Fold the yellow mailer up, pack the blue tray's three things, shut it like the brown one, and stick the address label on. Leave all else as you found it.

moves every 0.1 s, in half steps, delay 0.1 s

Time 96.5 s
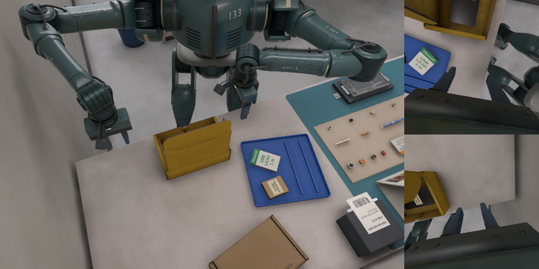C558 R436683354500600500406500467040e388622413 L530688390499600500474500597070e605634388

L551506428499538497500
L534504421498538499500
L530506421500538500500
L528506421500538500500
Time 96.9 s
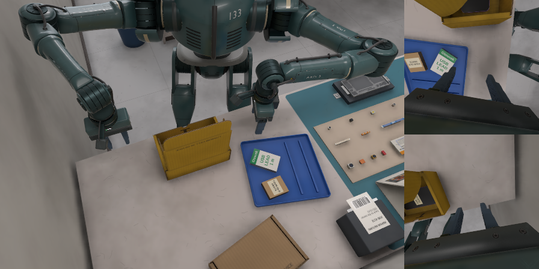C558 R436683354500600500406500467040e389622413 L542689373499600500504500600070e615638394

L528510421498540499500
L525526428498536499500
L520542439499530497500
L513536462498520499500
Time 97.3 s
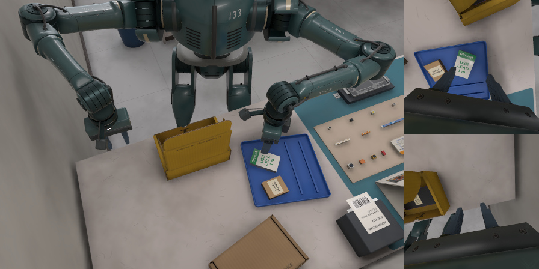C558 R436683354500600500406500467040e389622413 L547692359499600500527500596070e614640393

L505518483
L502504496500502500500
hold
hold
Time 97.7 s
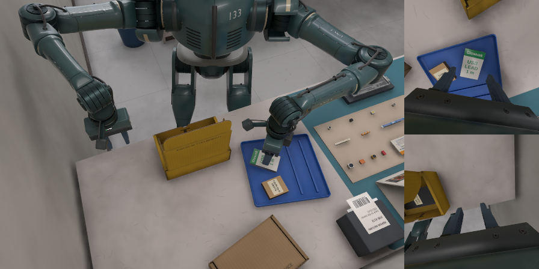C558 R436683354500600500406500467040e389622413 L549697354500600500536500593070e613642392

hold
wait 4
L496538500e497510497
L493576501e495524496
L497578501500502500500
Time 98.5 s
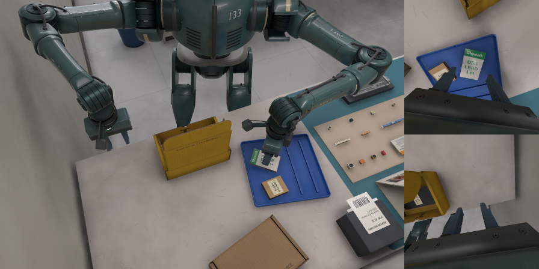C558 R436683354500600500406500467040e389621413 L548699354500600500536500593070e613643392

L500552500
L500524500
L499512502
hold
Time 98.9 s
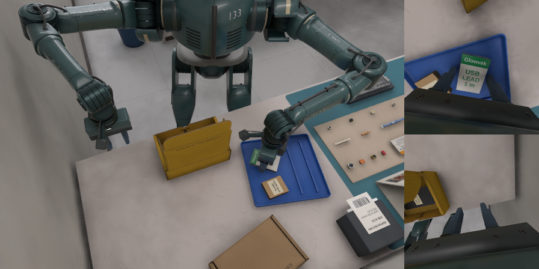C558 R436683354500600500406500467040e389622413 L548711354500600500537500593070e612648392

hold
L500500500500500500497
hold
L500500500500500500497
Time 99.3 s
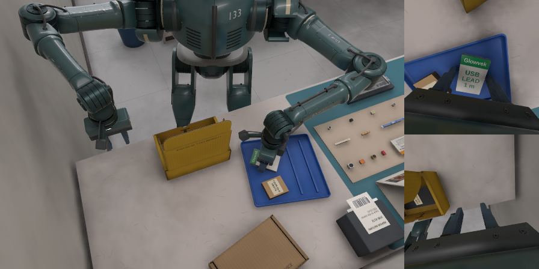C558 R436683354500600500406500467040e389622413 L548712354500600500537500593068e612648392

hold
L500500500500500500497
hold
L500500500500500500497
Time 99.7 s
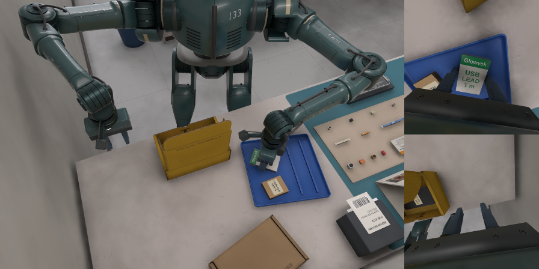C558 R436683354500600500406500467040e389622413 L548712354500600500537500593062e612648392

hold
L500500500500500500497
hold
L500500500500500500497
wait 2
L500478500
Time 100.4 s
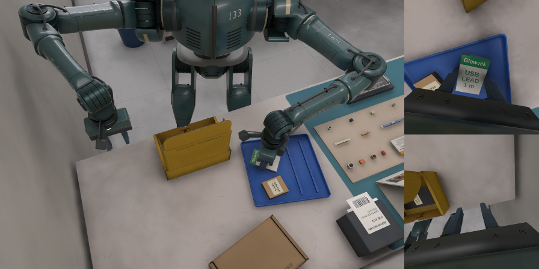C558 R436683354500600500406500467040e389622413 L548712354500600500537500593057e612648392

L500452500
L499422502500496500500
L495406513500492500500
L485418543500476500500e508458507
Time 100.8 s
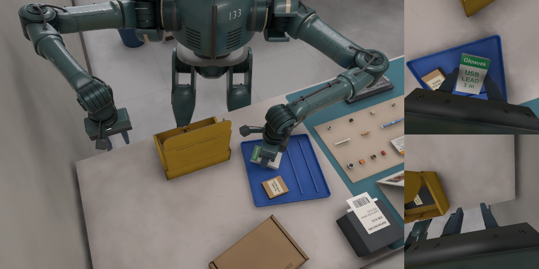C558 R436683354500600500406500467040e389622413 L548703354500600500536500593057e613645392

L474446576500460500500
L467472597500448500500
L462484603500444500500
L452490602502444501500
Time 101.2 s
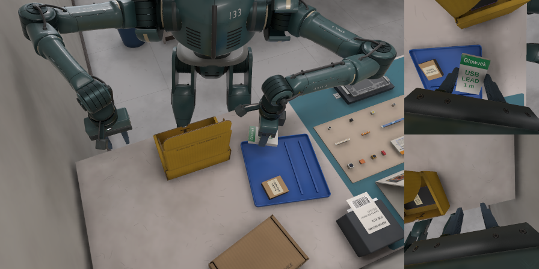C558 R436683354500600500406500467040e389621413 L543690368500600500511500599057e614638393

L439492592502448501500e459478473
L419492566502458501500
L402494540502470501500
L390498511502482501500
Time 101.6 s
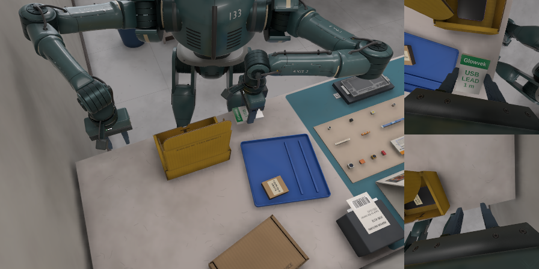C558 R436683354500600500406500467040e389622413 L531688387500600500475500597057e606634388

L387500491
L389500481499498502500
L389500476
L389500475e395496483
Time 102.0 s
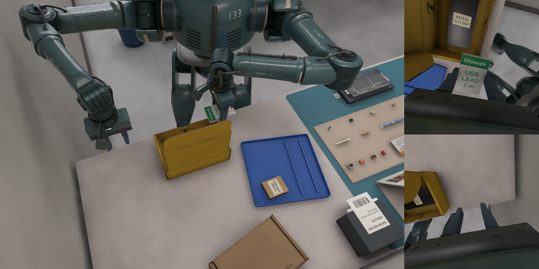C558 R436683354500600500406500467040e389622413 L508688387500600500467500594057e583633378

L393502472e393498491
L404504455e408504497
L425510435e428510501
L463514416e465512501
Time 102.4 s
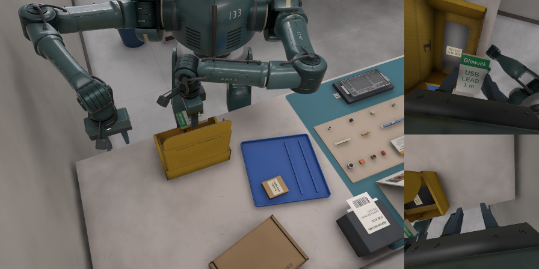C558 R436683354500600500406500467040e389621413 L486688380500600500467500594057e561633376

L498518410
L512512434
L509506467
L505502489498500499500
